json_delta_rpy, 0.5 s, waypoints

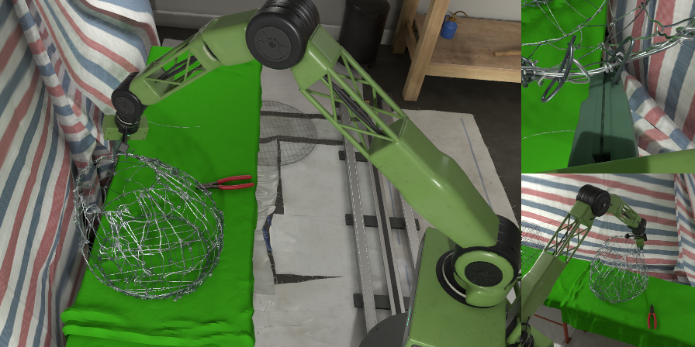R 1042 -57 277, 30 -3 -95, 76 61 22, 0. Camera 373 982 1408, 17 -69 -70, -95 -31 8

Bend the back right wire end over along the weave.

{"arm": {"position": {"x": 0.6, "y": 0.7, "z": 5.4}, "rotation": {"roll": 0.0, "pitch": 0.1, "yaw": -0.5}}}
